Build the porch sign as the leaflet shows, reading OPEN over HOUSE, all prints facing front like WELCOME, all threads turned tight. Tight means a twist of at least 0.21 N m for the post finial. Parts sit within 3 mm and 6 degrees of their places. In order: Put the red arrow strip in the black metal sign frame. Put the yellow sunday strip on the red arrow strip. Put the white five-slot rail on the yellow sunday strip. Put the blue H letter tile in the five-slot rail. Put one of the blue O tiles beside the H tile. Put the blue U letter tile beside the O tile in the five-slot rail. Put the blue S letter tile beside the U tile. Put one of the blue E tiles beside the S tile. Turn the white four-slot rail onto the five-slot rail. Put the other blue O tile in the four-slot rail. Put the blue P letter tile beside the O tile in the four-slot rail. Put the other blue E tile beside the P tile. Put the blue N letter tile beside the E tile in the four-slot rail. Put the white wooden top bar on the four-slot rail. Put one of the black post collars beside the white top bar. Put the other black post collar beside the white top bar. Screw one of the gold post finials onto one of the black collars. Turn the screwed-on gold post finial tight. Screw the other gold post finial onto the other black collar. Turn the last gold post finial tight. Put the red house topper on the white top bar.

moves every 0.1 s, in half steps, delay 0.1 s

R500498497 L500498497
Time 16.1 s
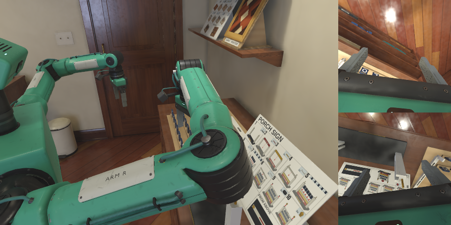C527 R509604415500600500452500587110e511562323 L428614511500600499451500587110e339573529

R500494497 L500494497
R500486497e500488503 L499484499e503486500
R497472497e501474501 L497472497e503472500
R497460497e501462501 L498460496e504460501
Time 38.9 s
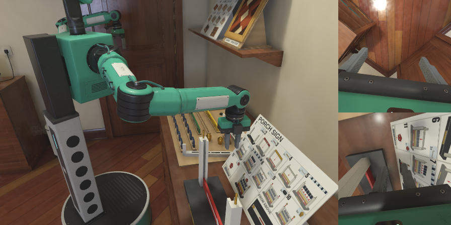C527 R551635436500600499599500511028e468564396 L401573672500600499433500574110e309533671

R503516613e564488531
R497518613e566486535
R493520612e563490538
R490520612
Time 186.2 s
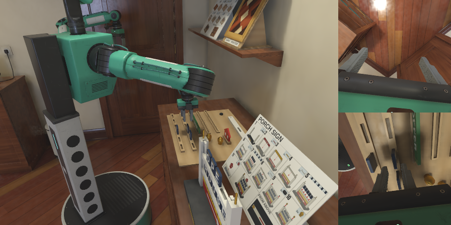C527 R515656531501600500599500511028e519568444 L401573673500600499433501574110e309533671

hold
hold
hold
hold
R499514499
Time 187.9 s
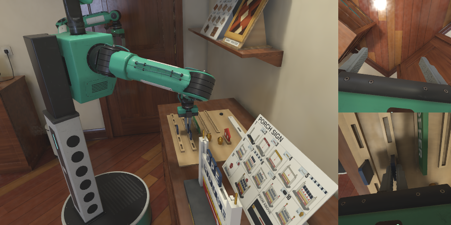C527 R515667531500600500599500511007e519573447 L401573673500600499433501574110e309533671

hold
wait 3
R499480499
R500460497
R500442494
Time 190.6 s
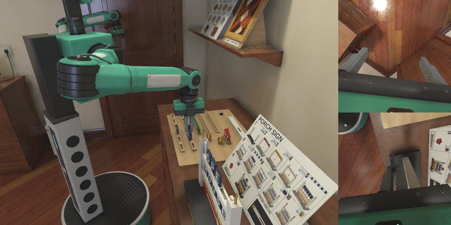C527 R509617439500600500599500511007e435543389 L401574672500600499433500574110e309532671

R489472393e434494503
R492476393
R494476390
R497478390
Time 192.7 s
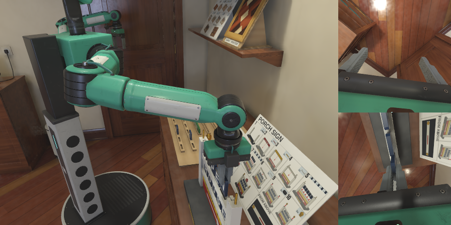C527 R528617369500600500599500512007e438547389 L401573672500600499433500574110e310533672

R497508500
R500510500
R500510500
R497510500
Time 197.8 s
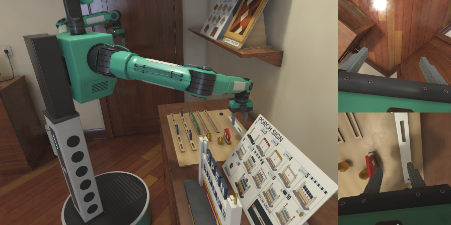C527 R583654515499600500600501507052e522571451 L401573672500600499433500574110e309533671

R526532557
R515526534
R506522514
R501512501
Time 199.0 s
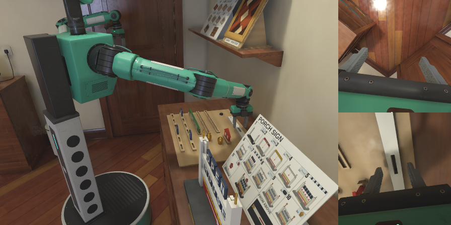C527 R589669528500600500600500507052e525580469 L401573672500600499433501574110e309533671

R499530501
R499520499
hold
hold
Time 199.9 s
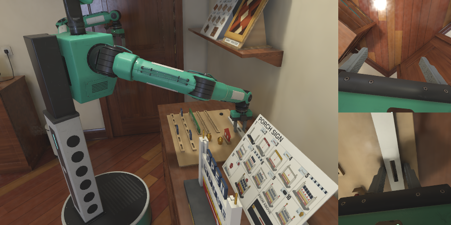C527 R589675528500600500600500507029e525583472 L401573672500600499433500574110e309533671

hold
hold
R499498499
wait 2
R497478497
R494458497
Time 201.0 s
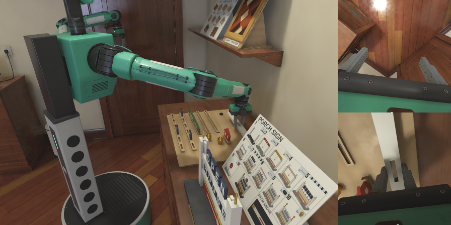C527 R586663526500600500600500507029e524577463 L401573673500600499433500574110e309533671

R424430447
R421438441
R421442436500498500500
R419446431
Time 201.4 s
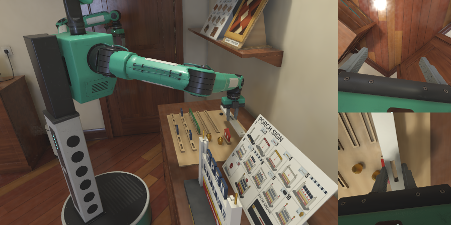C527 R572648516501600500600499507029e519567443 L401573672500600499433501574110e309533671

R420450427
R424452423
R430452420500498503500
R436450414
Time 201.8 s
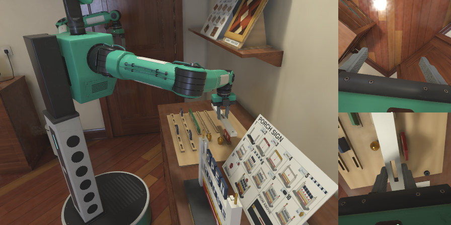C527 R556637501502600500600498508029e507560424 L401573672500600499433501574110e309533671

R445450409
R454448406
R464448402499498501500
R473448400e418476447
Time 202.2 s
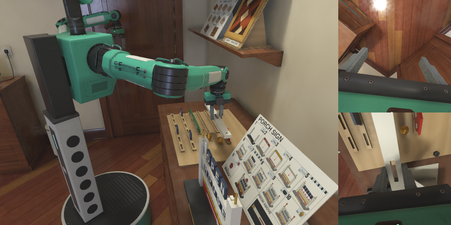C527 R544627482501600500600499509029e491553409 L401573672500600499433500574110e309533671

R483448399e418484453
R489450396e425488462
R494452395e428484468
R496454394500498500500e436486475
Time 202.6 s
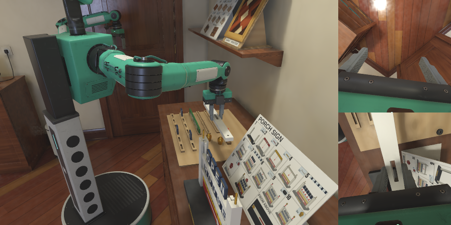C527 R541617461501600500600499510029e473548398 L401573672500600499433500574110e309533671

R496458394e440490479
R494460393e444488483
R490466391e447492486
R487466391e444496486
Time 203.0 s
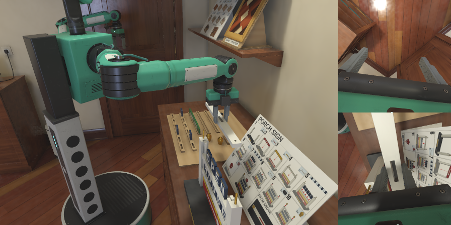C527 R540608438500600500599500511029e459546393 L401573672500600499433500574110e309533671

R480470390
R476474389499498501500
R472480390
R466486393e446498493
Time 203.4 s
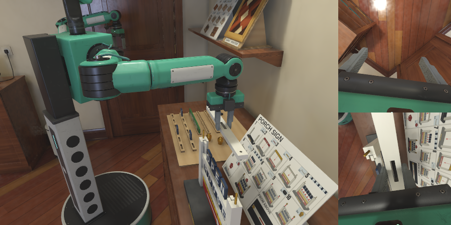C527 R537602415500600500599500511029e447544390 L401573672500600499433500574110e309533671

R461490399499500499500e450504494
R458494408e452502496
R463498429e463498498
R472504451e476498499
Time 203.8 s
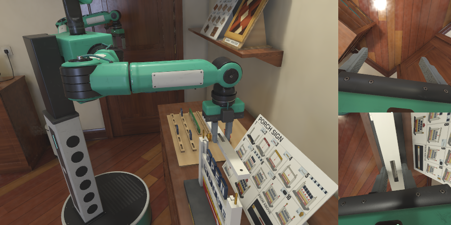C527 R529600394500600500599500512029e437544389 L401573672500600499433500574110e309533671

R485516475e487506499
R494522492
R497518500
hold
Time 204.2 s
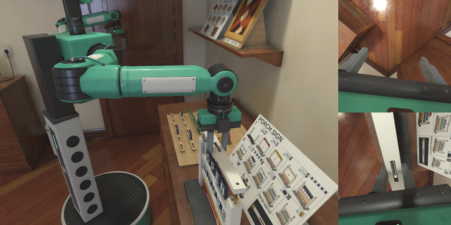C527 R526603387500600500599500512029e433545389 L401573672500600499433500574110e310532672

hold
hold
R499500499
R499504499
R497508500
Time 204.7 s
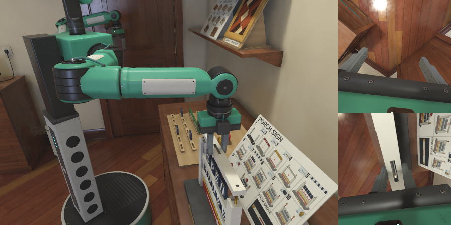C527 R526605387500600499599500512029e433545389 L401573672500600499433500574110e310532672

R497510500
R497510500
R497508500
R497508500
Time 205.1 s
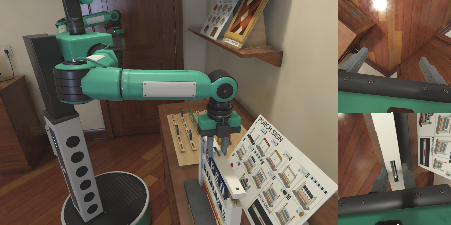C527 R526607387500600499599500512029e433545389 L401573672500600499433500574110e310532672

R497508500
R497510500
R497510500
R497508497
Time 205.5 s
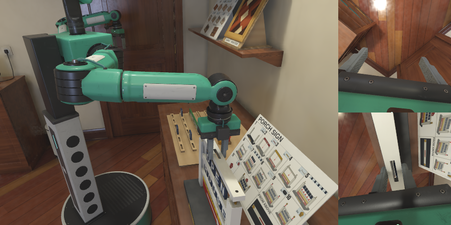C527 R526609387500600499599500512029e433546389 L401573672500600499433500574110e310532672

R499508499
R497508500
R497510500
R496510499
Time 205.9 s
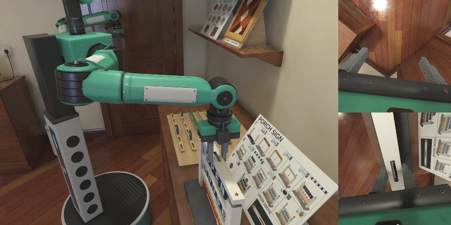C527 R526612387500600499599500512029e434546389 L401573672500600499433500574110e310532672

R497508500
R497508500
R499508499e503508500
R499506499e499512499
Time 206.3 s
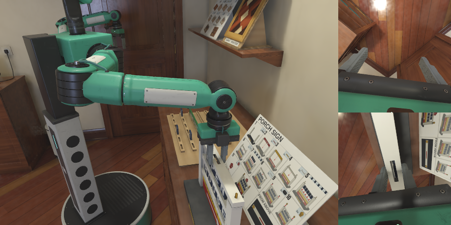C527 R526614387500600499599500512029e434547389 L401573672500600499433500574110e310532672

R497502500e500504500
Re500498500
hold
hold
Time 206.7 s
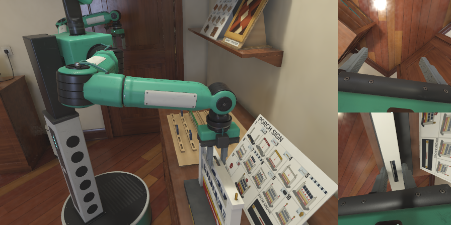C527 R526615387500600499599500512029e434548389 L401574672500600499433500574110e310533671

hold
hold
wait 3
R499498499500500500515
hold
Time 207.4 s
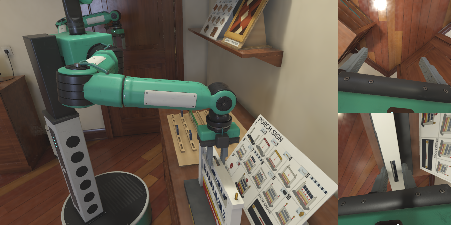C527 R526615387500600499599500512029e434548389 L401573672500600499433500574110e310532672

hold
hold
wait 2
R496482499
R497468503
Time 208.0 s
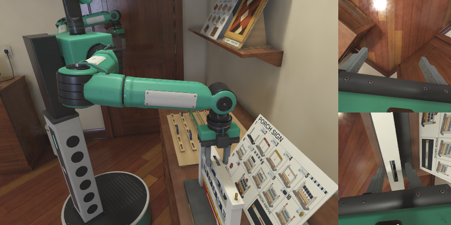C527 R526615387500600499599500512044e434548389 L401573672500600499433500574110e310532672

R502464516
R508468535
R517470560500502500500
R523470583500504500503
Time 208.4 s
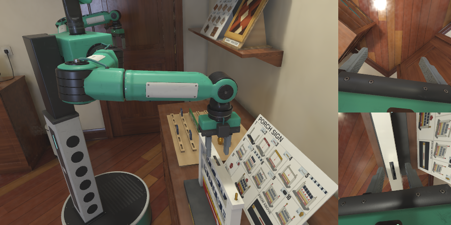C527 R527608392500600499599500511044e435545389 L401573672500600499433500574110e310532672

R528476598500506500500e538496503
R530484605500506500500e548504504
R530494608500508500500e557504507
R527502608501510499500e560502510
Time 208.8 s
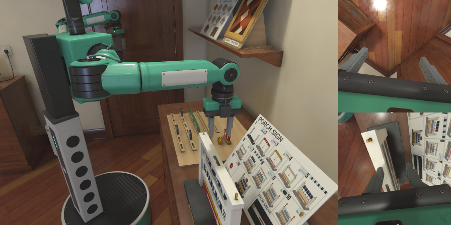C527 R534604413500600499600500507047e443544390 L401573672500600499433500574110e310533672

R527514608501512499500e565506512
R527520605501512499500e573510517
R525528604501512501500e575512519
R524532603500512500500e576516522
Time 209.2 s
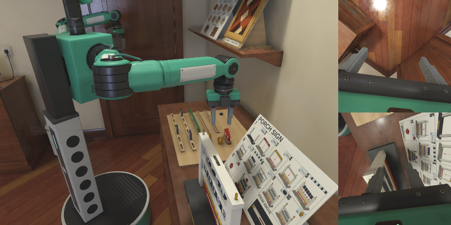C527 R540607436500600499600500499047e456545392 L401573672500600499433500574110e309533671

R524538603501512499500
R524538603501514499500
R521542600500514500500
R521544600500514500500
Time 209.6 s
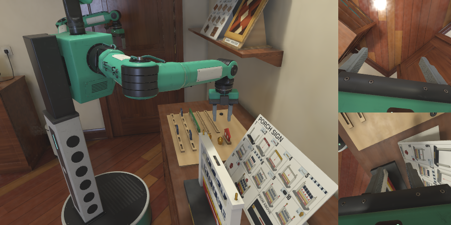C527 R545616458500600499599500489047e473548398 L401573672500600499433500574110e309533671

R521546600501514499500
R522544601501514499500
R521544600501514499500
R522544598501514499500
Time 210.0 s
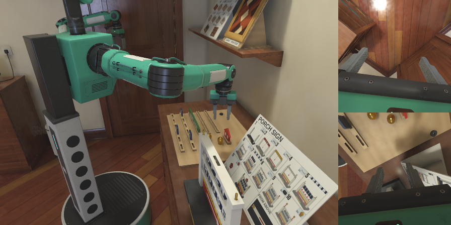C527 R550626479500600499598500479047e490552408 L401573672500600499433500574110e309533671

R521544600500516500500
R522542601500516500500
R522542601501514499500
R522540601501514499500
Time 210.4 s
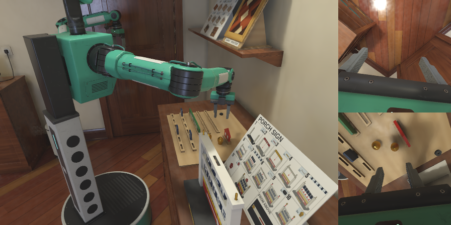C527 R555636501500600499595500467047e505559423 L401573672500600499433500574110e309533671

R521540600501514499500e559532589
R522538601500512497500e555528593
R524536603500512497500e549528596
R523536604501512499500
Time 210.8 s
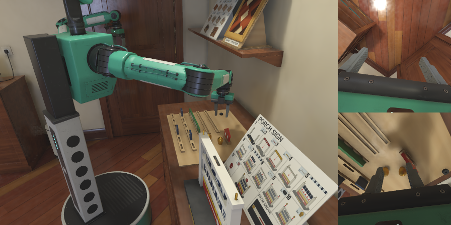C527 R561645522500600499591499459047e517566440 L401573672500600499433500574110e309533671

R524534603501512499500
R524534603500512500500
R523532604500510500500
R523530604501508499500
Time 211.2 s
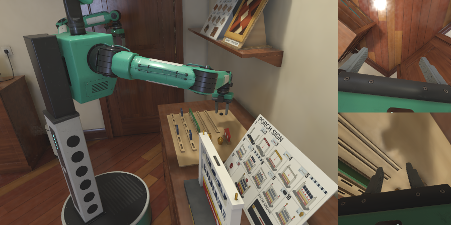C527 R566653545499600499587500450047e525573462 L401573672500600499433500574110e309533671

R525528604501508499500
R525528604501508499500
R525526604
R524524600500502497500
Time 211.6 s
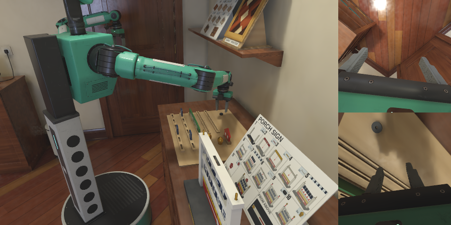C527 R571659567499600500584501445047e527579486 L401573673500600499433500574110e309533671

R521518586
R516514565
R509516537
R505518515
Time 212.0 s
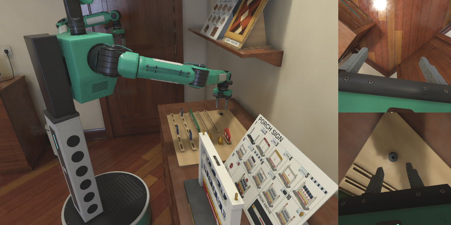C527 R575664584500600499583500445047e524583509 L401574673500600499433501574110e309533671

R501512501
hold
R500498497
hold
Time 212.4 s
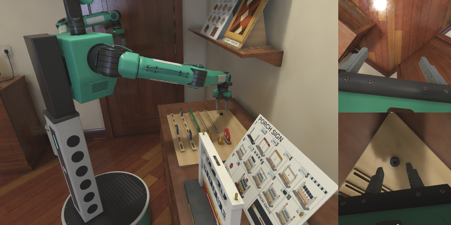C527 R575666585500600499584500445047e523585513 L401573673500600499433501574110e309533671

R500500497
R500514497
R500528497
R497534497
R498532496
